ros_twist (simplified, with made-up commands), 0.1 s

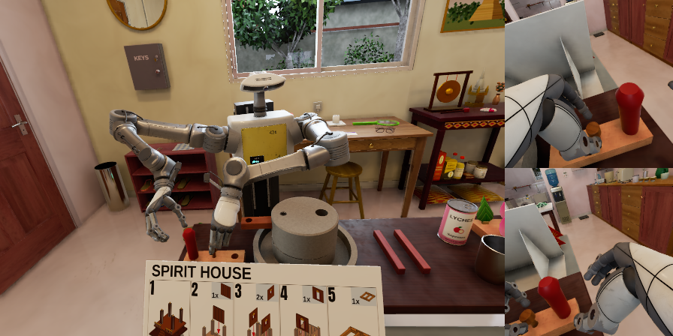R 544 -398 109, 52 48 -71, 68 -74 0, 56, tips 13 15 134, 25 87 136, 7 87 135, -11 87 131. L 608 -285 78, -2 -34 -94, -99 16 -4, 18, tips 15 -27 134, 16 -76 135, 7 -47 80, -11 -43 71. Base. Camera 1190 -240 570, -90 14 -41, 19 98 -7

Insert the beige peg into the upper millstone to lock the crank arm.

right_twist: {linear: {x: 0.000, y: 0.000, z: 0.000}, angular: {x: 0.00, y: 0.00, z: 0.00}}
right_gripper: {position: 0.056}
right_thumb: {thumb_x: 0.000, thumb_y: 0.000, thumb_z: 0.000}
right_index: {index_x: 0.000, index_y: 0.000, index_z: 0.000}
right_middle: {middle_x: 0.000, middle_y: 0.000, middle_z: 0.000}
right_ring: {ring_x: 0.000, ring_y: 0.000, ring_z: 0.000}
left_twist: {linear: {x: 0.002, y: -0.002, z: -0.012}, angular: {x: 0.00, y: 0.00, z: 0.00}}
left_gripper: {position: 0.013}
left_thumb: {thumb_x: 0.004, thumb_y: -0.018, thumb_z: 0.000}
left_index: {index_x: 0.001, index_y: 0.013, index_z: 0.000}
left_middle: {middle_x: 0.000, middle_y: 0.000, middle_z: 0.000}
left_ring: {ring_x: 0.000, ring_y: 0.000, ring_z: 0.000}
cmd_vel: {linear: {x: 0.000, y: 0.000}, angular: {z: 0.00}}
